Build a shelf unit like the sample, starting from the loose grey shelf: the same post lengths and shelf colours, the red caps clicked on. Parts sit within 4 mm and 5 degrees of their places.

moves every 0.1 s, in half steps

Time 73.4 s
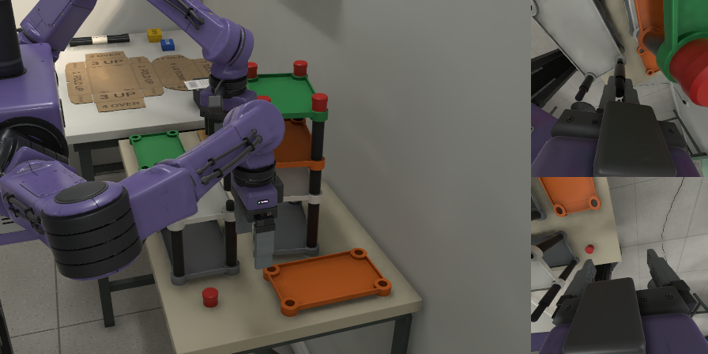C529 R496653464500600500531500405094e453595392 L484638517499600500592501462017e421555565

hold
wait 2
L500500500
L500502500
L500516500
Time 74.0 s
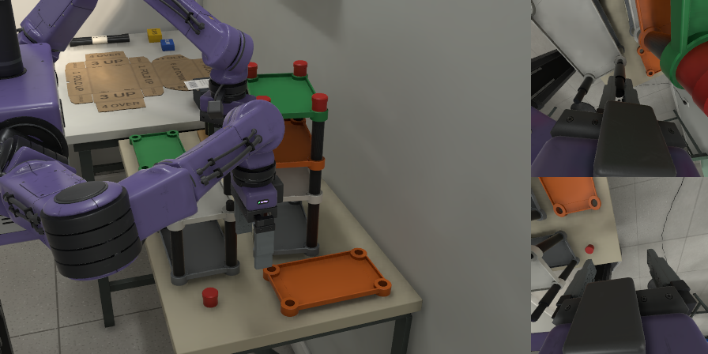C529 R496653464500600500531500405094e453595392 L484639517500600500592500462017e421556565

L502530500
L502540500
L500542500
L500540500
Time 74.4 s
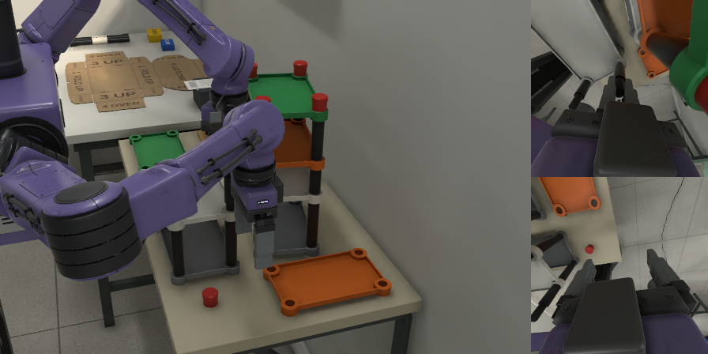C529 R496653464500600500531500405094e453595392 L484644517499600500592501462017e423558564

L500532500e510510502
L500520500
hold
hold
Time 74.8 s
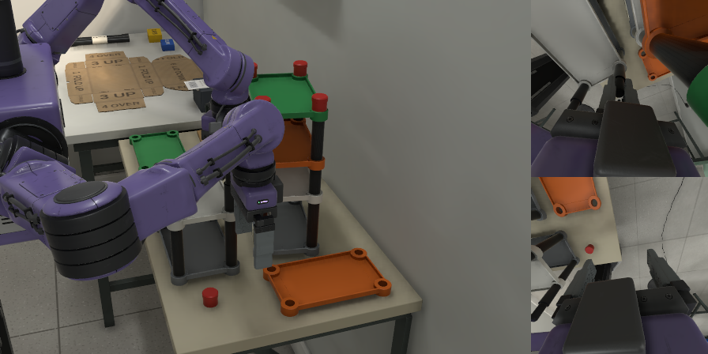C529 R496652464500600500531500405094e453595392 L484649517500600500592501462017e424559564

hold
L500504500500500500521
hold
hold
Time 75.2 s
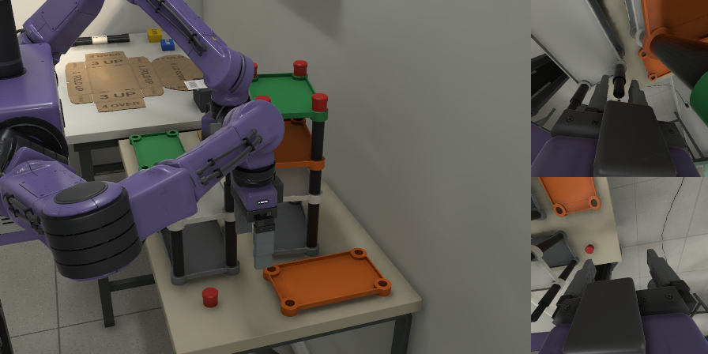C529 R496653464500600500531500405094e453595392 L484649517500600500592501462038e425559564

hold
L498494502
L500476500
L500450500
